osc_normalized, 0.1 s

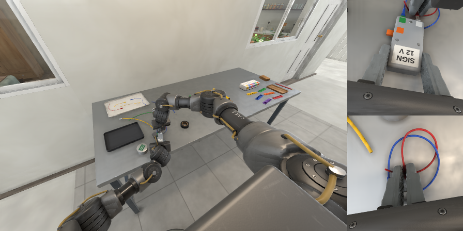R 674 -250 18, 35 -5 -94, -14 -99 0, 6. L 580 -203 18, 78 -30 -56, -36 -93 0, 43. Camera 123 -42 645, 66 -37 -65, -49 -87 0

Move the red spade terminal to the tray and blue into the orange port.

[0.003, 0.010, 0.082, -0.008, -0.014, 0.012, 1.00, 0.000, 0.000, 0.000, 0.000, 0.000, 0.000, 0.39]
